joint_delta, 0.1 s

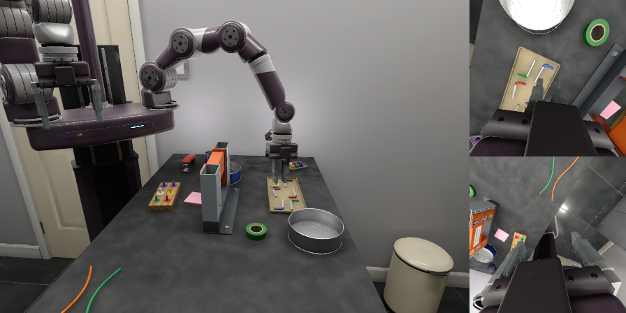R joints -16 -4 14 120 0 50 16, 332 -111 369, 0 0 -100, 0 -100 0, 94. L joints 38 49 23 79 18 29 -77, 433 439 110, 10 -11 -99, -41 -91 6, 20. Torso joints 810. Base. Camera 1036 -152 501, -78 53 -35, 57 83 -1

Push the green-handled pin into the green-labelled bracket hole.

R500500500500499501500500 L542588501399565515296500 B500500500
